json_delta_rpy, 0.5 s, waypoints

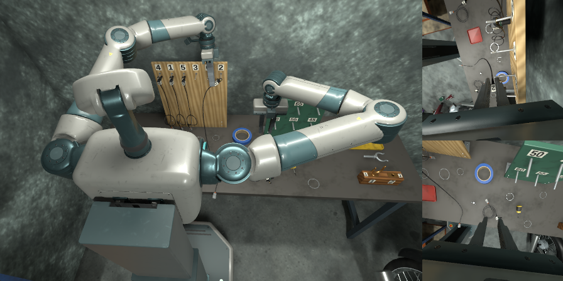R 404 -388 306, 0 0 -100, 0 -100 0, 30. L 614 -147 395, -21 -9 -97, 98 -1 -21, 14. Base. Camera -282 -230 1131, 60 7 -80, 6 -100 -5

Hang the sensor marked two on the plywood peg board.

{"right": {"position": {"x": 0.1, "y": -0.1, "z": -0.1}}, "left": {"position": {"x": 12.3, "y": -1.0, "z": -6.5}, "rotation": {"roll": -3.5, "pitch": -5.5, "yaw": 0.8}, "grip": 0.00}, "base": {"forward": 0.0, "left": 0.1, "turn_left": 0.0}}
